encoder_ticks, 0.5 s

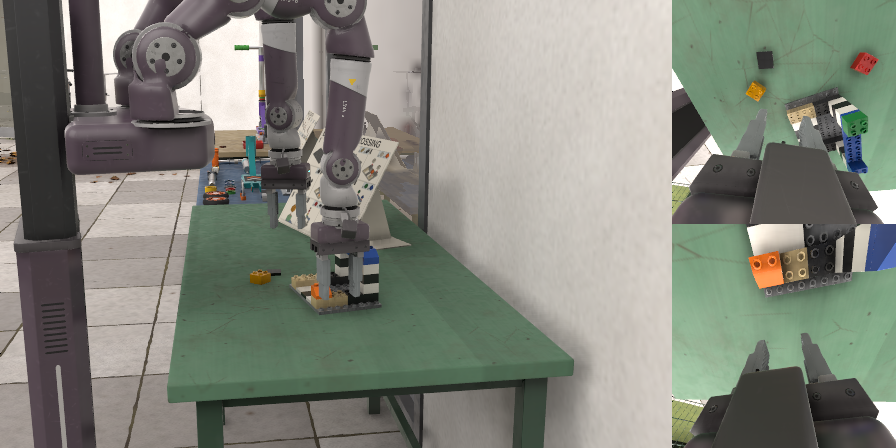R joints 11 47 39 101 1 -5 -104, 336 -244 65, -1 0 -100, 100 2 -1, 48. L joints -31 33 39 105 -3 2 95, 319 36 133, 2 -1 -100, 87 -49 2, 48. Torso joints 791. Base. Camera -101 -1500 480, 32 92 -22, 95 -33 0
2175,2579,2489,3192,2059,1986,870,48,1699,2420,2491,3248,2014,2069,3124,48,791,0,0,2048

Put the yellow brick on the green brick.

2175,2578,2489,3194,2062,1985,868,48,1695,2566,2567,3227,2052,1873,2801,48,790,0,0,2048
